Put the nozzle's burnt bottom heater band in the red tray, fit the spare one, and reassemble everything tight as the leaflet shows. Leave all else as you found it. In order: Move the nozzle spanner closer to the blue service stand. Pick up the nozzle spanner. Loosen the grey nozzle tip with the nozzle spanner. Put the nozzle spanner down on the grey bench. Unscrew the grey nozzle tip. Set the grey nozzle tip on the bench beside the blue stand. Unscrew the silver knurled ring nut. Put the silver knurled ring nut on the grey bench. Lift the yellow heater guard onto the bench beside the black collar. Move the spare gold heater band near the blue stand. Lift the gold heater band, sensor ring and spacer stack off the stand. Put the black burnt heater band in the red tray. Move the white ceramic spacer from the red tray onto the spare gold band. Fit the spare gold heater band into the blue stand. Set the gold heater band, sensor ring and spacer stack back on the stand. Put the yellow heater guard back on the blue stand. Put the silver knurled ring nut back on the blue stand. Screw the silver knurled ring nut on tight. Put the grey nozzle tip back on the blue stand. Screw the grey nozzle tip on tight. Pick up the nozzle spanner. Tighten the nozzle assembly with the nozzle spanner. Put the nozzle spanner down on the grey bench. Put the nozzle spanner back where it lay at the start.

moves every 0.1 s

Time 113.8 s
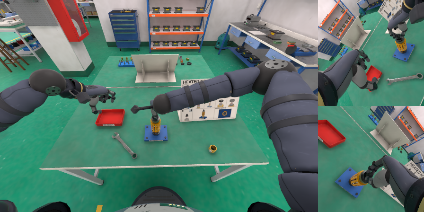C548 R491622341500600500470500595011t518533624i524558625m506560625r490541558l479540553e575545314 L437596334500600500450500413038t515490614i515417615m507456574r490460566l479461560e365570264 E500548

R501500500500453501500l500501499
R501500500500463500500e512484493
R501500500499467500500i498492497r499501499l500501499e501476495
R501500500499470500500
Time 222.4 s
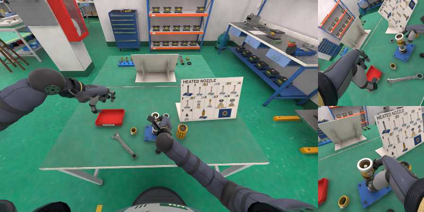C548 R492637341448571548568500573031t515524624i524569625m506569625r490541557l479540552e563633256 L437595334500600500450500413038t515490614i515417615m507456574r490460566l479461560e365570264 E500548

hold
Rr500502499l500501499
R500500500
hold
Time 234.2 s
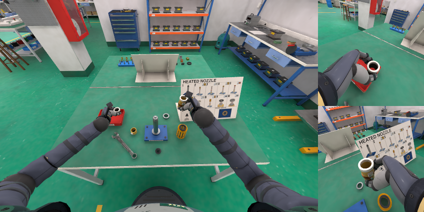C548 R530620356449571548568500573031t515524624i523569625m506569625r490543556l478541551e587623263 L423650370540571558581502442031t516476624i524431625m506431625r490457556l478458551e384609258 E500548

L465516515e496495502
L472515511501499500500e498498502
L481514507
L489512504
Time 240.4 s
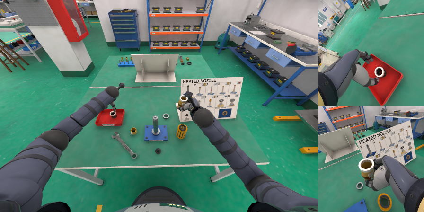C548 R530620356449571548568500573030t515523624i524569625m506568625r490543556l478541551e587623262 L412648376500600500591500458058t515489624i524417625m506417625r490460566l479461559e400598292 E500548

Rt505528491i497485495m500488495
hold
L500501500t500499500i500501500
L501509500t500494500i500503500m500502500r500500499
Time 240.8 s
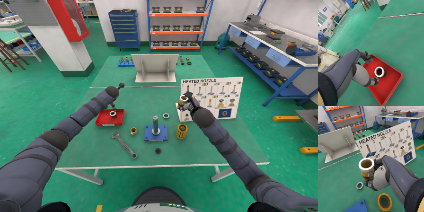C548 R530620356449571548568500573030t517523624i523569625m506567625r490543556l478541551e587623262 L412648376500600500591500458058t515489624i524417625m506417625r490460566l479461559e400598292 E500548

L501517500t500498500i500501500r500501500
Rt502528491m500489496 L500518500t500494500i500503500m500503500r500500499
L501515500t500502500i500499500m500501500r500500501
L501513500
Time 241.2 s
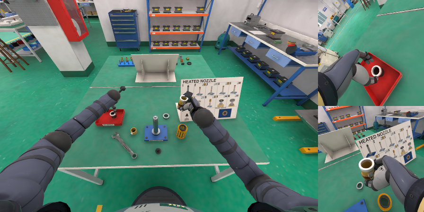C548 R530620356449571548568500573030t516523624i523569625m506567625r490543556l478541551e587623262 L412655376500600500591500458050t515485625i524420625m506419625r490460566l479461559e402600291 E500548

L500511500i500499500
L499511500
L500510500
L500507499
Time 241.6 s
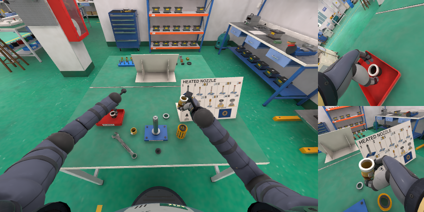C548 R530620356449571548568500573030t516523624i523569625m506567625r490543556l478541551e587623262 L412660377500600500591500458054t515488625i524419625m506419625r490460567l479461559e404602291 E500548

hold
hold
Lt500496500i500504500m500504500
Lt500488500i500512500m500512500
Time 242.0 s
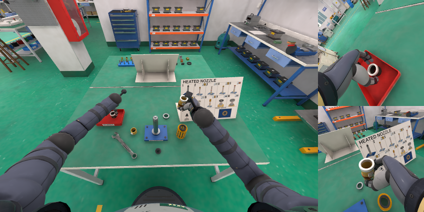C548 R530620356449571548568500573030t516523624i523569625m506567625r490543556l478541551e587623263 L412661376500600500591500458050t515486625i524421625m506421625r490460567l479461559e404602291 E500548

Lt500488500i500512500m500512500
Rt501528491 Lt500489500i500512500m500512500
Lt500498499i499500500m500501499r500500499
Lt500491498i499501499m500503498r500500498l500500498
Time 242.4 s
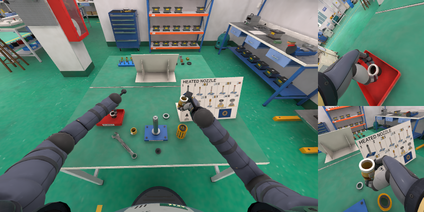C548 R530620356449571548568500573030t515523624i523569625m506568625r490543556l478541551e587623263 L412661376500600500591500458037t515481625i524429626m506429626r490460566l479461559e404602291 E500548

Lt501483496i499504498m500505497r500500497
Lt501485497r500500497l501500497
L500499500t501485497i499508499m499509498r500500497
L500496500t501489498i499506499m499508498r500500497l501499497
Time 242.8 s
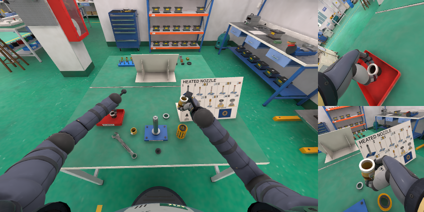C548 R530620356449571548568500573030t514523624i523569625m506568625r490543556l478541551e587623262 L412661376500600500591500458035t515478624i524429625m506428625r490460562l479461556e404602291 E500548

L500492500r500500497
L500484500t501488498m500507498r500500497l500500498e494493502
L500478499r500500497l500500498e492491503
L500483500
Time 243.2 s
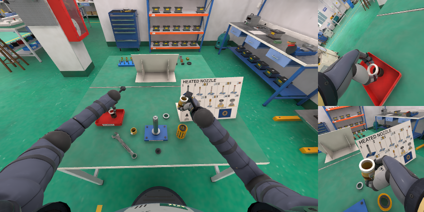C548 R530620356449571548568500573030t514523624i523569625m506568625r490543556l478541551e587623262 L412654376500600500591501458035t515479624i523429625m506429625r491460559l479460553e402600292 E500548

Rt504527491i499485496
Lr499499498l500499499
hold
L502500498
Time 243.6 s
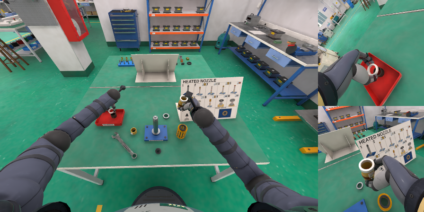C548 R530620356449571548568500573030t515523624i524569625m506568625r490543556l478541551e587623262 L412653377500600500591500458035t515479624i523429625m506429625r490459557l479459552e401599292 E500548

L510500491r500498499l500499499
L521501483
L531502475
L538502470
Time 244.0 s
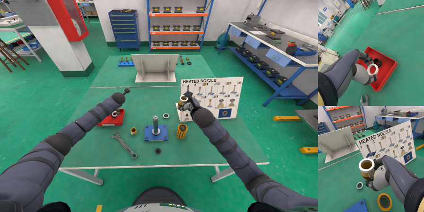C548 R530620356449571548568500573030t515523624i524569625m506568625r490543556l478541551e587623263 L422654368500600500591500458035t515479624i523429625m506429625r490458556l478458551e402602289 E500548

Rt505527491 L541503468t500486497i500506499m500508498r500499499
L542503467t500484497i500507499e509512494
L542503467t501482496i499508498m500509497e511511496
L541502468
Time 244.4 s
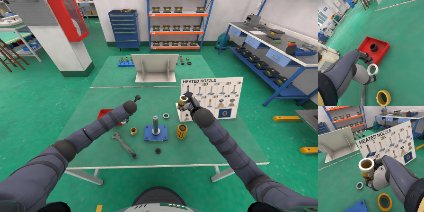C548 R530620356449571548568500573030t516523624i524569625m506568625r490543556l478541551e587623263 L438655356500600501591501458035t515479624i524430625m506429625r490457556l478458551e405608287 E500548

L538503470
L534502473
L526502479t501485497i499506499m500508498
L517501486t501488497i500505499m500507498e506500504
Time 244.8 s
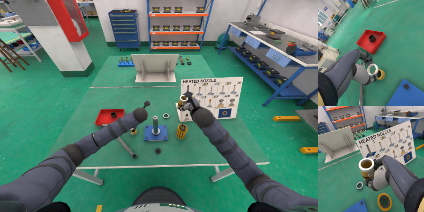C548 R530620356449571548568500573030t516523624i524569625m506568625r490543556l478541551e587623263 L453656344500600501591501458035t515479624i524429625m506429625r490457556l478458551e411613285 E500548

L509501493e501496506
Lt501487497e500497503
hold
Lt501488498
Li499505499
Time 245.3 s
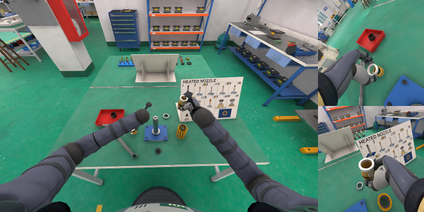C548 R530620356449571548568500573030t516523624i524569625m506568625r490543556l478541551e587623263 L454656343500600500591500458035t515479624i524430625m506429625r490457556l478458551e412612286 E500548

hold
hold
hold
L500504500500500501500
L501509501499500502500
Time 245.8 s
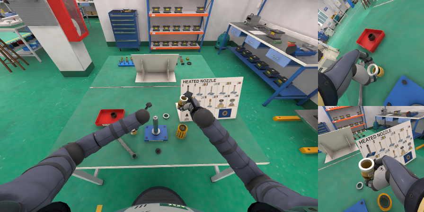C548 R530620356449571548568500573030t516523624i524569625m506568625r490543556l478541551e587623263 L454657343499600500591501458035t515479624i524430625m506429625r490457556l478458551e412612286 E500548

L502510501499500502500
L501509501500500502500
L500507500
L500506500t502490499i499504500m500505499
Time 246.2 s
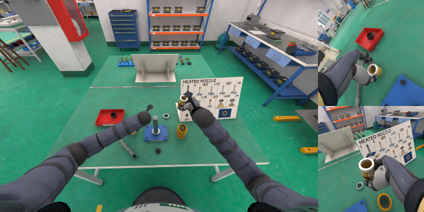C548 R530620356449571548568500573030t516523624i524569625m506568625r490543556l478541551e587623262 L454661344497600499591503458035t515479624i524430625m506429625r490457556l478458551e414613286 E500548

L500503500t501497500i500501500m500502500
Lt500501500i500499500m500499500
Lt499502500i500498500m500498500
Lt499503500i500497500m500497500
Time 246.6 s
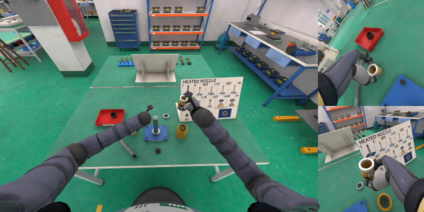C548 R530620356449571548568500573030t516523624i524569625m506568625r490543556l478541551e587623262 L454662344497600500591503458039t515481625i524428625m506427626r490457556l478458551e414613286 E500548

Lt500504500i500496500m500496500
Lt500506500i500492500m500492500r500502504l500502504
Ll500501503
Lr500502507l501502506
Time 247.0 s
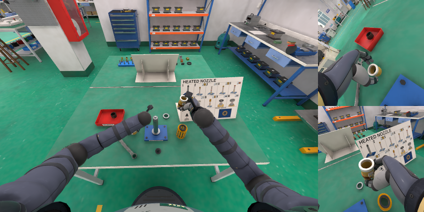C548 R530620356449571548568500573030t516523624i524569625m506568625r490543556l478541551e587623262 L454662344497600500591503458053t515487625i524420626m506419626r490459559l478460554e414613286 E500548

hold
Lr500500504l500500503
Lr500500502l500500502
Lr500500502l500500502
Lr500500502
hold
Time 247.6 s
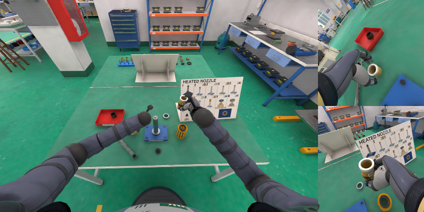C548 R530620356449571548568500573030t516523624i524569625m506568625r490543556l478541551e587623262 L454662344497600500591503458054t515488625i524419625m506418626r490460566l478461559e414613286 E500548

L500498499
L500487500e497494505
L501476500501500499500e487475520
L499475499502503497500e479472518
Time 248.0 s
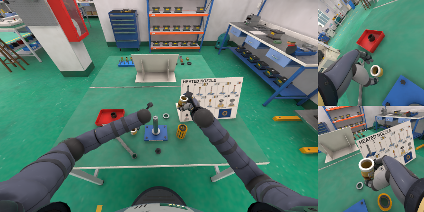C548 R530620356449571548568500573030t516523624i524569625m506568625r490543556l478541551e587623263 L455655344498600501591503458054t515488625i524419625m506418626r490460566l478461560e412609289 E500548

L495483497504506495500t500504500i500496500m500496500e476483503
L494493496507509492500t500505500i500494500m500495500
L493500496509511490500
L492504496509512490500
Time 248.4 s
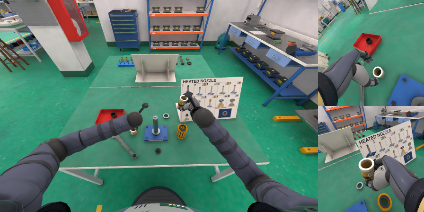C548 R530620356449571548568500573030t516523624i524569625m506568625r490543556l478541551e587623263 L453653343510599511584497445064t515492625i524414626m506414626r490460566l478461560e400604287 E500548

L493505496509512490500
L493505496509511490500
Rt503527492i497484495 L493504496510511490500
L493504496510512489500
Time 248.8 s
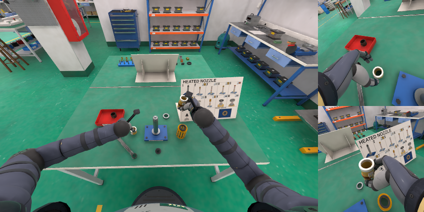C548 R530620356449571548568500573030t516523624i524569625m506568625r490543556l478541551e587623262 L450655342527594521573495431064t515492625i524413625m506414626r490460566l478461560e387602276 E500548

L493505496510512489500
L492505496510512490500
L492505497510512490500
L493505497509511489500
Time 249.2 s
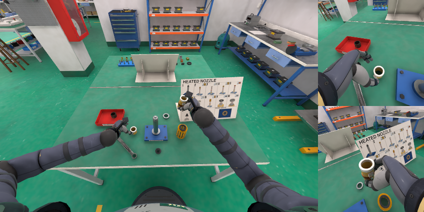C548 R530620356449571548568500573030t516523624i523569625m506568625r490543556l478541551e587623263 L448656341545585527558495419064t515492625i524413625m506414626r490460566l478461560e377597265 E500548

L493505497509511489500
L493505497509511490500e487489482
L493504498508509492500e490492485
L495503498506507494500e494496489
